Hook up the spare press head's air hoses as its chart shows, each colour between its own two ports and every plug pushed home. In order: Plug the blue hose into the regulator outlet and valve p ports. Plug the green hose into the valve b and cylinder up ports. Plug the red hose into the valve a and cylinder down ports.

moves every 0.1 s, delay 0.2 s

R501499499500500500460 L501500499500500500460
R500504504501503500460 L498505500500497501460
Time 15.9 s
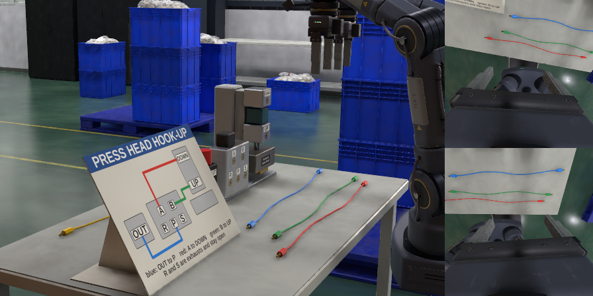C513 R588549738500600500537500593110e658516715 L561544658500600500537500593110e604518601

R498512511501508501460 L492515502500493502460
R495520520502513501500 L486525504500488504500
R493526526503516501460 L482533506499484505500
R493529529504519501460 L480537506499482505460
R493530529504519501461 L479538506499482505460
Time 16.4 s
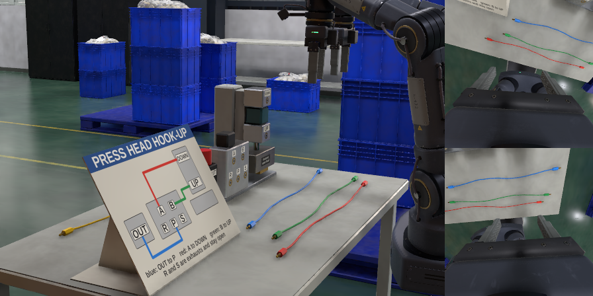C513 R585557745499600503552498586068e656516714 L556553659496600499521502598084e603518600

R493530529504519501500 L480537506498482506460
R493530529504519501500 L480537506498482506472
R495530529505520501500 L480537505498482505500
R496530529505519501500 L481535503498482504500
R497531528505519501500e475504494 L483533502498482504500
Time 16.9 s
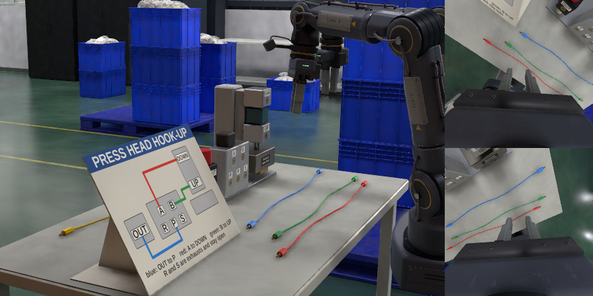C513 R582573761501600510578493562029e647517712 L544574663488599492488506599028e600518606

R498532528505519502500e474505495 L484532501498482504500
R500532527505519502500e475506496 L485531500498482504500
R501532526506518502500 L486531500498483504500
R502532526506518502500 L486531500498483505500
R503532526506518502500 L487532499498483505500
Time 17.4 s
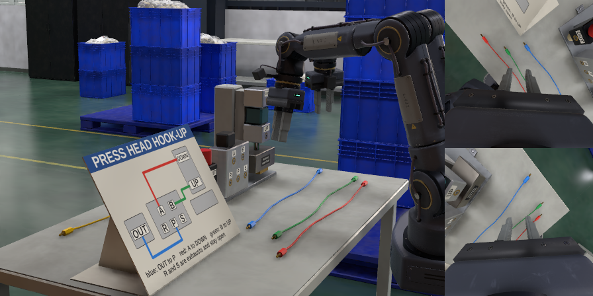C513 R581590776504598518595491531029e633520711 L535591664485598484456508589028e596520616

R503533526506519502500 L487532498498483504500
R503533526506519502500 L487533498498483504500
R503532525506518502500 L487532498498482505500
R504533525506518503500 L488532498498482505500
R505533524506518503500 L489532498499483505500
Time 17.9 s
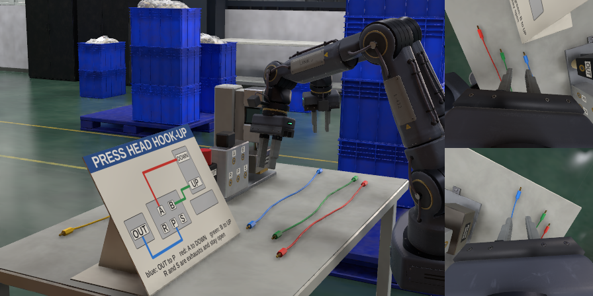C513 R582608791509596526600492496029e618527713 L528609663484595474429507570028e590524628

R506534525507519503500 L489534497499483506500
R505533522506517502500 L490533497499484506500
R505535520506515502500 L491534497498486505500
R503532514504510502500 L494531498499490503500
R502527506503505501500 L497527498500495502500
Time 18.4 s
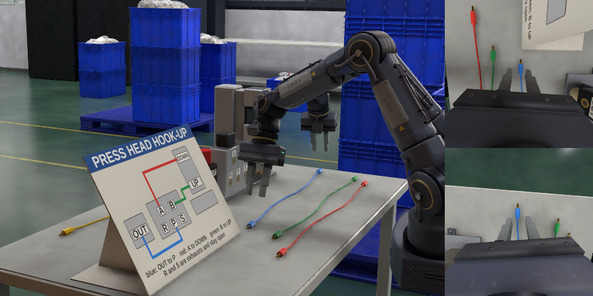C513 R584627803514593533593498464029e604538718 L522627663484593467411501546028e585532640

R502515501 L500516499
R501506499 L501507499500500500500
hold
hold
hold
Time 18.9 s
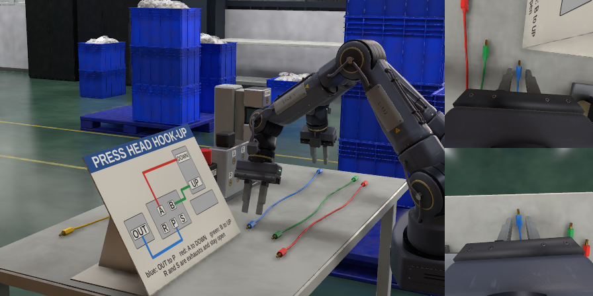C513 R585635805515593535592500460029e600543720 L521635662485593466409500542028e582535644

hold
L501499499
R501498498 L501498498
hold
R501498499
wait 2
R500506499500501500500 L501506500
R500513500 L500513500500499500500
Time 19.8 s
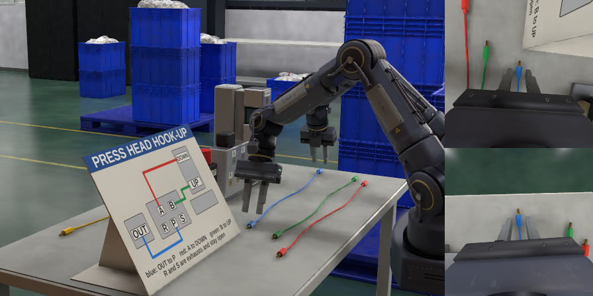C513 R585635805515593535592500460029e600542720 L521634662484593466409500542028e582535644

R500517500499501500500 L500518500
R501516500 L500517500
R501512499500501501500 L501513500
R501509499 L501509499
hold
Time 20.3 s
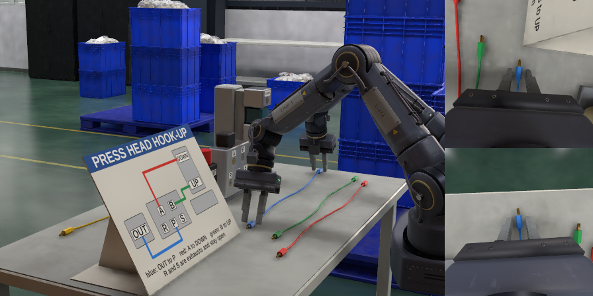C513 R585642805515593533591500459029e598546722 L521642662485593465409500541028e580539647

hold
L501502499500499500500
hold
hold
R500500498 L501500500
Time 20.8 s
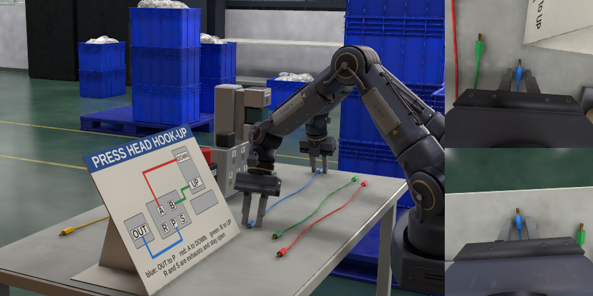C513 R585643805515593534591500458029e597546723 L521643662485593466409500540028e580539648

R499499497500500500472 L501499501500500500472
R499498497
L501498501
hold
hold
hold
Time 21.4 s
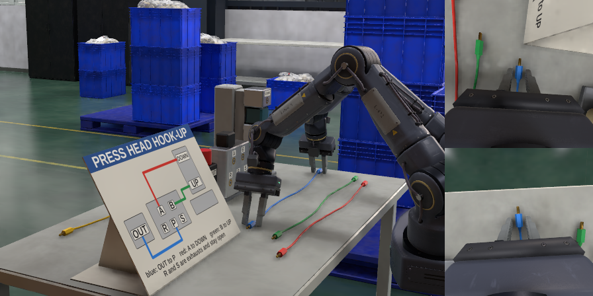C513 R584643804515593533591500458029e598546722 L521643663485593465409500540015e580539648

L501500499
hold
hold
hold
hold
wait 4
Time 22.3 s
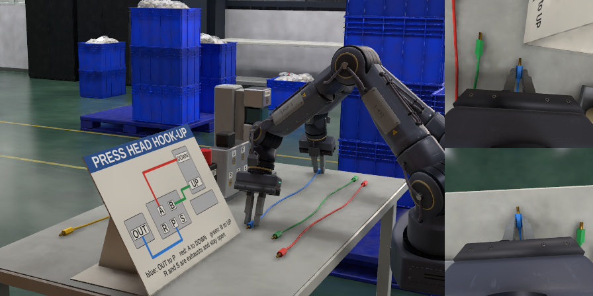C513 R584643805515593533591500458014e598546722 L521643663485593465409500540014e580539648

hold
R500486498500499500500e501497494 L501487499500501500500
R497471495500497500500e507489489 L500472500501503500500
R490458488500493500500 L498458502501507501500
R484453482501489501500 L496453504501512501500
R480453478501486501500 L496453506500515501500
R477454475500484501500 L495454506500517501500
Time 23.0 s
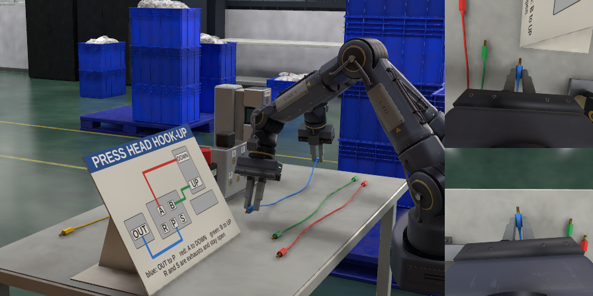C513 R580628800511593535594501467014e603539715 L520628664481593468413499550014e585532642

R475455473500483501500 L494456507501518501500
R475458472500483501500 L495458508501519501500
R476461471500482501500 L496460508501519501500
R477463470501482501500 L496463508500519501500
R476465468501482501500 L496466508500519501500
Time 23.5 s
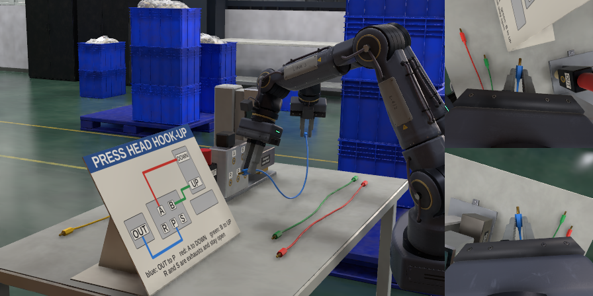C513 R568605787498593537600503498014e616528706 L518605668470593478434497575014e590525631

R477470467501482501500 L497471508501519501500
R478478467500482501500 L497478509501519501500
R478485465500481500500 L497485509500519501500
R478496465500482500500e504498492 L497495510500519501500
R478505464500482500500 L497503511500519501500
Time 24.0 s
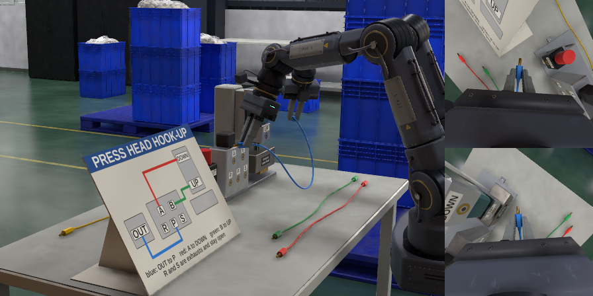C513 R555591770485592535595504531014e625523702 L516592673463592490464496593014e592523624

R478515463500482500500 L497512511499519500500
R479522463500482499500 L497518511499519499500
R481528462500482499500 L498523511499519499500
R483532461500482499500 L499527510499519500500
R485537461500482500500 L500530509499519500500
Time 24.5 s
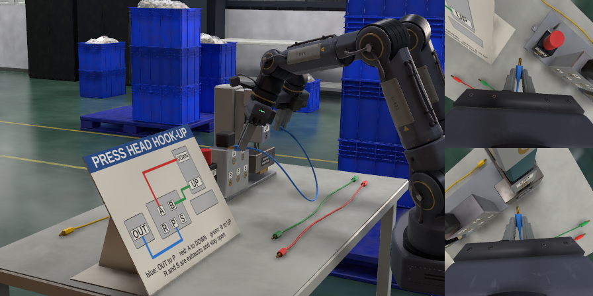C513 R543600751475592529580502560014e624523698 L514598679462592502499497600014e588524623

R486539462500483500500 L500531509499519500500
R486540462501483500500 L500532509499519500500
R486539463501484499500 L499532509499518500500
R484537468500485499500 L496530510500516500500
R483531476500488500500 L492525510500513500500
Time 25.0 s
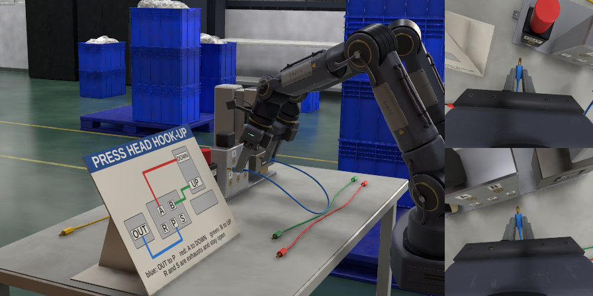C513 R534621731469592522557500582014e617527695 L513616684464593513533500594014e581528624

R482520487500491500500 L488517510500509500500
R483508498 L486507509500504500500
R489502503 L491501506
hold
L501499500
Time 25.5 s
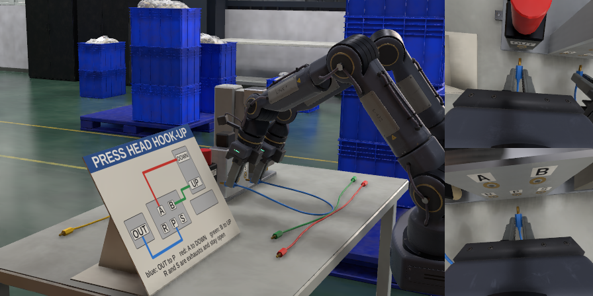C513 R525631725467593517546500589014e608533696 L507624689467593517545500589014e574534627

hold
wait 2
L501499500
R501500500 L501498501
hold
hold
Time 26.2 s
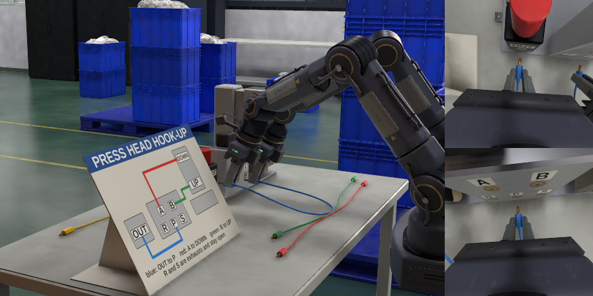C513 R525631725467593517546500589014e608533696 L507623690467593517545500589014e574534627

R501499500
hold
R499499501 L499499500500501500500
R496498502 L496499502
R494499502 L494499503500501500500
R493499503 L493499504500501500500
R493499504 L494499504
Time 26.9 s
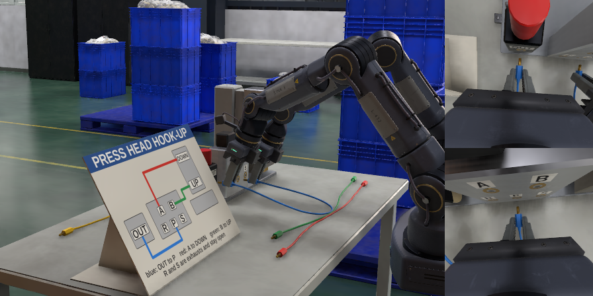C513 R524630726467593517546500589014e607534696 L506623690467593518546500589014e572535628

R494499504 L494499503
R495499503 L495499503
R496499502 L495499502
R496499502 L496499502
R496499502 L495500503
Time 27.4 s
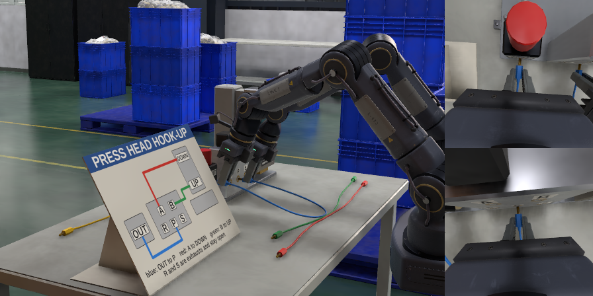C513 R520631728467593517546500589014e604536698 L502623692467593518547500588014e570537629

R497499501 L497500502
hold
hold
R494499503 L493500504
R490499505 L489500506
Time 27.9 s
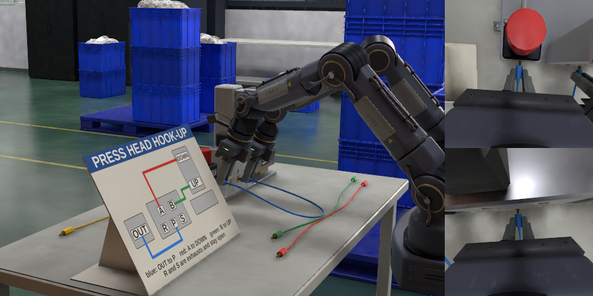C513 R520631728468593517546500589014e604537698 L501623692468593517547500588014e570538630

R488499506 L489500506
R487500506 L487500507
R486500507 L486500508
R487500506 L486500507
R487499506
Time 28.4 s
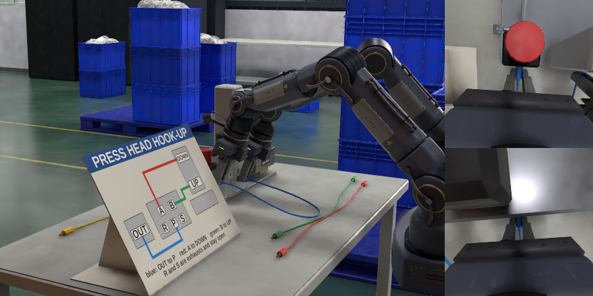C513 R517631729469594517546499589014e601539699 L499623694470594516547500588014e567541632

hold
hold
R493499503e502499496 L493499504
R498499501e505495494 L498499501
R501499499e506494495 L502499499
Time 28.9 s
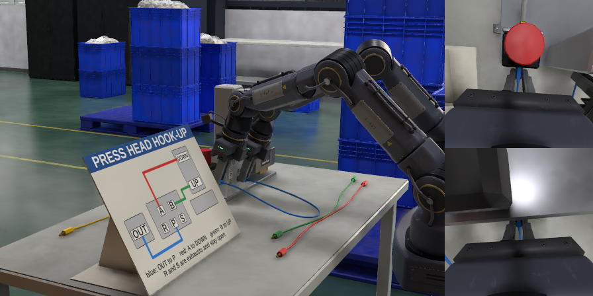C513 R517631729469594517546499589014e601540699 L499623694470594516547500588014e567541632

R503499498e505495497 L504499498
R503499498e503498498
R503499498500500501500e502499499
hold
hold
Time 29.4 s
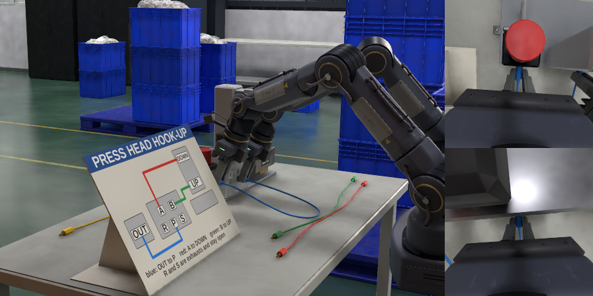C513 R517631729467593518546500589014e602538698 L499623694467593518547499588014e569539631

R502498499500500500500 L502498499 B500500500
hold
hold
hold
R502499499500500500512 L502499499500500500512
hold
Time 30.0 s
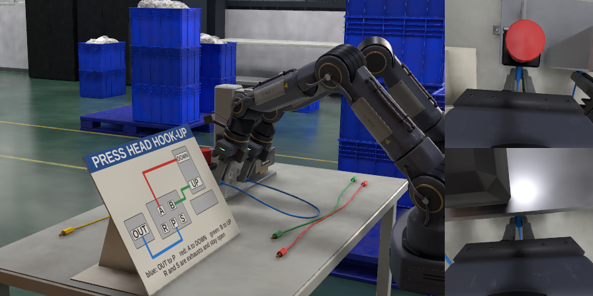C513 R517631729467593517546500589014e602538698 L499623694467593518547499588014e569539631

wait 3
L501499500
hold
R501499500
hold
hold
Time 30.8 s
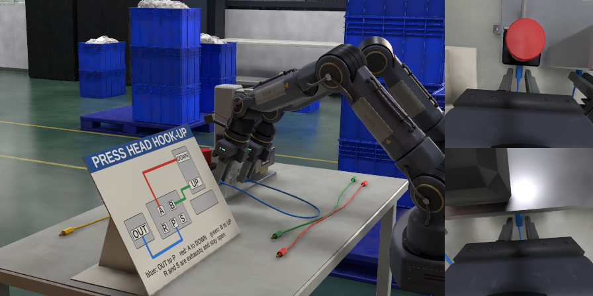C513 R517631729467593517546500589026e602538698 L499623694468593518547499588026e569539630

hold
R507488498500501500500 L506488497500499501500
R515478499500502500503 L512478493500497501503
R524477505500507500500 L515477488500491500500
R530486514500513500500 L513487484499485500500
R531495519500516500500 L512497484499482500500
R530500521500516500500 L511502484500481500500
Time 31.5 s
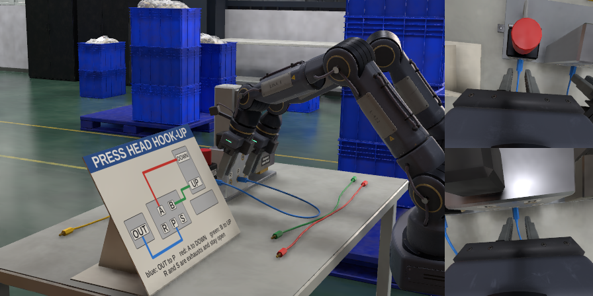C513 R525623730468593520552500585026e610532696 L504616690466593515539500592026e575533628

R529503522500516499500 L510504484500481499500
R531503523500517499500 L510505483500481499500
R532503523500518500500 L511506483499481500500
R533503522500518500500 L512505482499482500500
R534502522500517499500 L513504482500482500500
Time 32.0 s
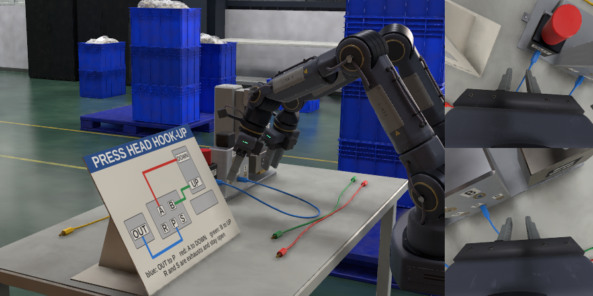C513 R541624742476593528575500566029e615529694 L509618681463593502505500600029e582530631

R536501523500518499500 L514504480500481500500
R536501523500518500500 L515504479500481500500
R537501522500519500500 L515503479500482499500
R538502522500519500500 L516503479500482499500
R538502522500519499500 L516504479499482500500
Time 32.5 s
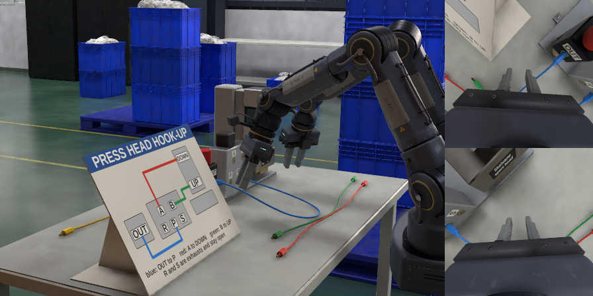C513 R559625754486593534593500538029e618527693 L515621671465593489471500596029e587527631

R538502522500518499500e497502497 L516505479499482500500
R538502522501518500500e497502498 L516505480500482500500
R538501521501519500500 L516505479500483500500
R538501520500519500500 L517504480500484500500
R539501520500519500500 L517504479499483500500
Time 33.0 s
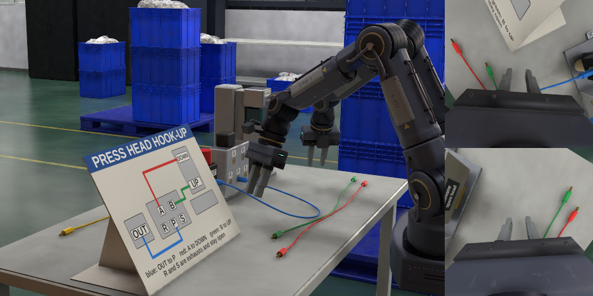C513 R579627765498593537600500504029e618527693 L523623660471593478442500581029e592525631

R540500520501519500500 L518504479499483500500
R539500518501518500500 L518505480500485501500
R539501518501518500500 L518505480500485501500
R536504517500517500500 L516508481500486500500
R531508514500514499500 L514512484500488500500
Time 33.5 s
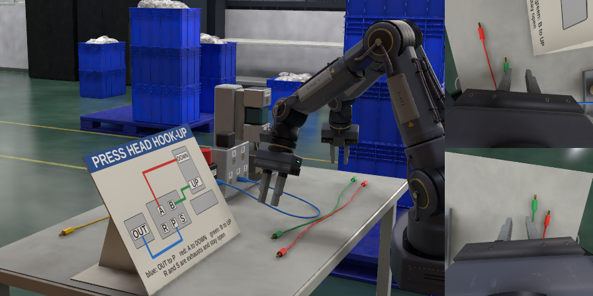C513 R599627776511593535595501470029e617527696 L532626649478593470420500561029e596523630

R521514509500510499500 L510517489499492500500
R510516504 L505518495
R503511501501501500500 L502512498500499500500
R501504499
L501499499
